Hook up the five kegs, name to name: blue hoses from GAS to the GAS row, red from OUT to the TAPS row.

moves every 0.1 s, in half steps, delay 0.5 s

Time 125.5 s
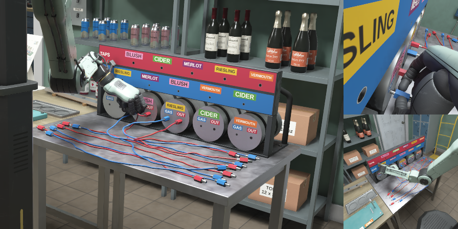C515 R473631720528591531583493445001t520540629i525569632m508553582r487550573e424581630

R502502500t500499500i500501500m500499501r500500501
Rm500500501
R500502500t500499500i499502500
R496504494502498500500t500499500
R491504487t500496500i499504500
R485504481502500498500t501492501i499508499m500500502r500499502
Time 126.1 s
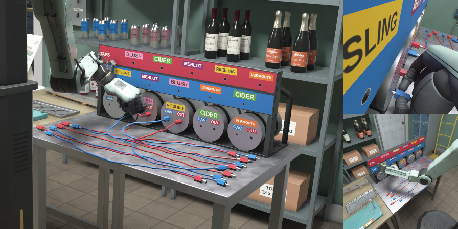C515 R473631720528591531583493445001t520540629i524569632m508553580r487550571e424580631

R483504481504500496500m500500506r500499505
R485504483504500496500t502498500m500500509r500499506
R489504485504500498500t501502499i500501500m500500506
R495502492r500500503
hold
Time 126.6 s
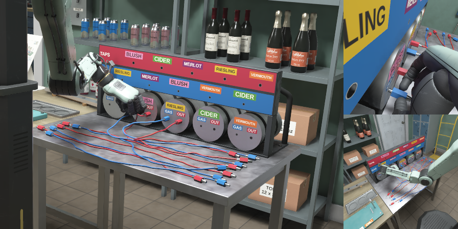C515 R472631719528591532584494446007t520537629i524573631m508553581r486550572e424582628

Ri500499500
Rt500503500i500496500
Rt500504500i500495500
Ri500495500
Rt500503500i500495500
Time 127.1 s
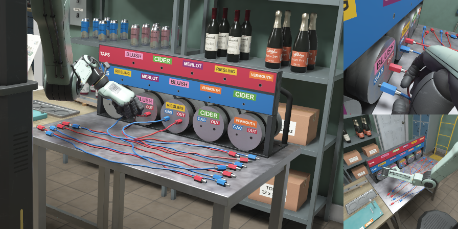C515 R469632715529589535584494446012t522534628i523579631m508552589r487549579e422585623

Ri501494500
Rt501502500
Rt500502500
Rt500503500
Rt500504500
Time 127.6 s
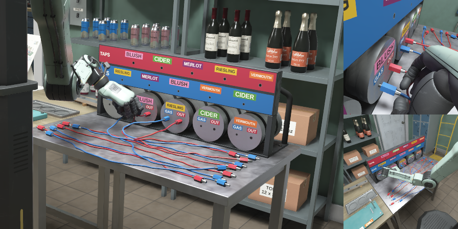C515 R469632715529589535584494446006t522538628i524574631m508552589r487549580e422585623

Rt500499500i500498499
Rt500502499i500495498m500500499r500500499
Rt500501500i500498499m500500501r500499500
R500498504t500501500i500498499m500500501
R501498510t501504499i501495498m500500498r500500499
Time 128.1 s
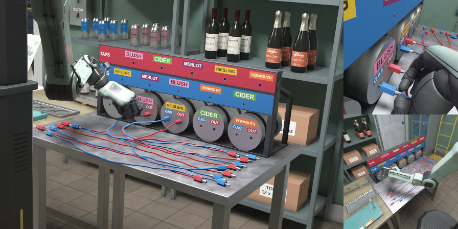C515 R470632715529589535584494446001t522541629i525570632m508552589r487549580e422585623

R505496514t501506497i501492496m500499496r500500496
R509496517t501505498i501494497
R510494523m500500496r500500496
R512494529t502503499m500500496r500500497
R515492533m500500496r500500497
R515494533t502502500m500500496r500501497
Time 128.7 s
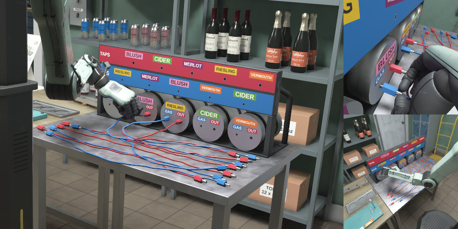C515 R470632716529589535584494446000t522543628i525569631m508552589r487548579e422584624

R517492539502498498500t503501500i501495498m500500496r500501497
R520490546t503501501m500501498r500502498
R519494544m500501501r500501500
R515496537t511502502i501493497
R510498529t512501503i501494497m500500502r500500502
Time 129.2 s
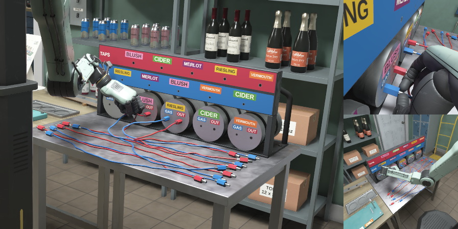C515 R471632718529589534583493445000t520545627i524569631m508552582r487548573e423583627

R505498518t512496504i501499498m500500504r500499504
R499498510t511492504i500505498m500500507r500499506
R494500500t510490505i499507499m499500507r500499506
R491500491t511490505i499507500m499500505r500499505
R489502481t507494502i499503500
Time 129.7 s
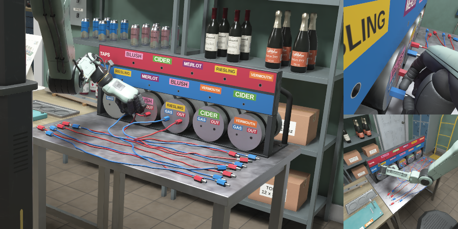C515 R473631720530589534583493445000t509545624i524571632m508553580r487550571e423581630

R491500481t503498500
Rt501500499
hold
R500500502
hold
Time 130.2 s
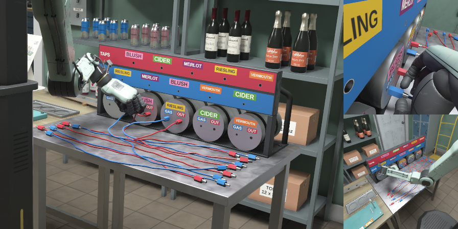C515 R471631719530589535584493446010t520536629i523577630m508553589r487549579e423583627

R496492496
R491478489
R484466479500498500500
R476458468500494500500
R465460457500488502500
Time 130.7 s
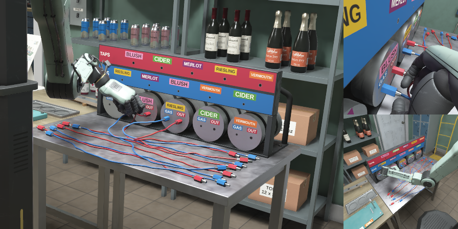C515 R470631717530589535584493445012t523535629i523578630m507552589r487548580e422584624

R454466448498476502500
R453480458498468502500
R461496483500464504500
R468506501500464504500
R469508506500464502500
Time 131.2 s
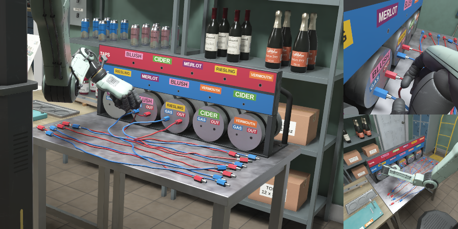C515 R467624713529589536585494447012t523535629i523578630m507552589r487548580e421586619

R470506504500464502500
R470506502500464504500
R470506500500464504500
R472504500500464504500
R472504500498464504500
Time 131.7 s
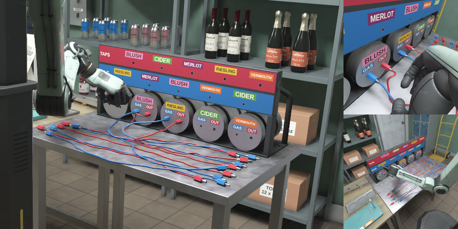C515 R455619705515590541596496474012t523535629i523578630m507552589r487548580e419592603

R472504498498464504500
R472504498500464504500
R472504496500464504500
R474502496498466504500
R474504496498466504500
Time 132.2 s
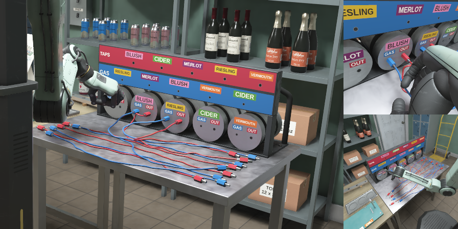C515 R445621706498590543600499509012t523535628i523578630m507552589r487548580e420595592

R472504498498464504500
R472504498496464504500
R472504498496464504500
R470504498498464504500
R468506497498464504500
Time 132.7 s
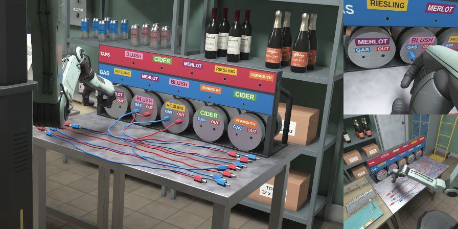C515 R437622705481591537591502542012t523535628i523578630m507552589r487548580e421595585

R470506500496466502500
R470506502496466502500
R466506501496464502500
R466506501496464502500
R466506501496464502500
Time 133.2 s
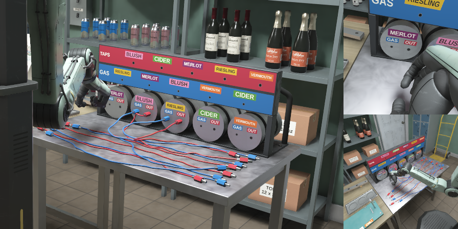C515 R428623704467591525571507570012t523535628i523578630m507552589r487548580e421596583

R468516501496466502500
R472530504496468502500
R480542502496472502500
R490542503498482500500
R498530502500490500500
